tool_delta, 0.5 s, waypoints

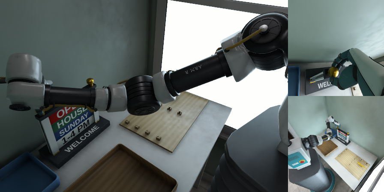R -340 442 531, 0 100 -1, -36 1 93, 23, tips 13 27 125, 23 65 125, 6 64 125, -10 42 57, -22 41 52. Base. Camera 698, 2 58 81, 100 -3 0

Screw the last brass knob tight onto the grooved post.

R501499501499499537485t505508499i500497499m500499500r499501499l500500500 B500500500
